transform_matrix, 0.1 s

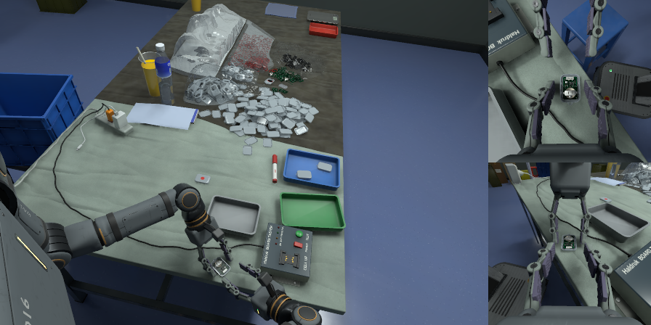R 448 65 46, -20 91 -38, 98 21 0, 54. L 433 130 20, 13 -56 -82, -97 -23 0, 54. Camera 233 -213 865, 41 55 -73, 84 -55 6
right matrix: -0.080 0.977 -0.199 0.448 0.367 0.215 0.905 0.065 0.927 -0.001 -0.376 0.046; gripper: 0.054
left matrix: 0.185 -0.974 0.131 0.433 -0.794 -0.227 -0.564 0.130 0.579 0.001 -0.815 0.020; gripper: 0.054

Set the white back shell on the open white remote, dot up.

left matrix: 0.185 -0.974 0.131 0.434 -0.794 -0.227 -0.564 0.138 0.579 0.001 -0.815 0.048
